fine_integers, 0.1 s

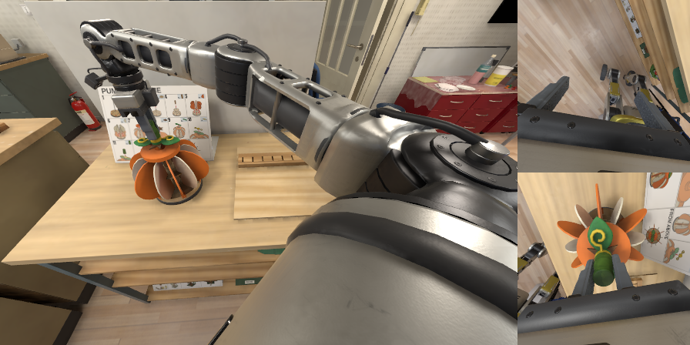R 604 -176 237, 0 1 -100, 78 -62 -1, 29. L 279 250 302, 0 0 -100, 0 -100 0, 110. Base. Head -48 45. Camera 94 -60 503, 47 -52 -71, -74 -67 0
60419,-17566,23726,-28224,-13644,-1,2853,27920,24967,30218,-31416,-1,-6,11000,0,0,0,-8356,7867

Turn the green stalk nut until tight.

60580,-17584,23734,-30660,-6545,-26,38,27975,24953,30204,-31414,-1,3,11000,4,1,2,-8349,7865
